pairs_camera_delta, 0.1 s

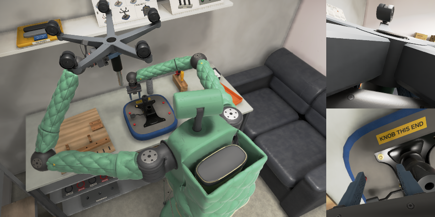R -226 -90 1846, 2 67 74, 96 -21 16, 59. L -221 -288 1105, 87 -43 26, 49 63 -59, 49. Base. Camera 2251, -3 -67 -74

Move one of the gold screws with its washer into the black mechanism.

R: position x=+6 y=-15 z=-24 rotation rx=+0.4 ry=+10.6 rz=+11.4 grip=+7 | L: position x=+1 y=-3 z=-3 rotation rx=-0.1 ry=-0.2 rz=+0.2 grip=-10 | base forward=+0 left=+0 turn_left=+0.0
